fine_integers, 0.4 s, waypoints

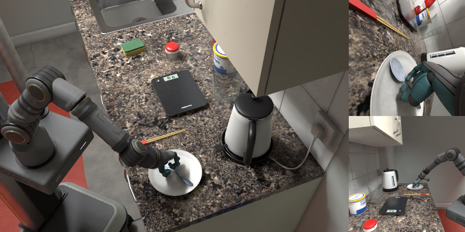R 560 109 10, 31 -9 -95, 29 96 0, 6, tips 15 26 90, 15 51 92, 5 37 57. Camera 873 -454 1055, -30 58 -76, 91 42 -4
56008,10946,979,4166,27850,-685,564,1459,2589,9039,1490,5148,9160,537,3677,5654

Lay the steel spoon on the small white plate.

56002,11014,1541,4164,27846,-688,901,1466,2382,9044,1441,5417,9157,537,3677,6154
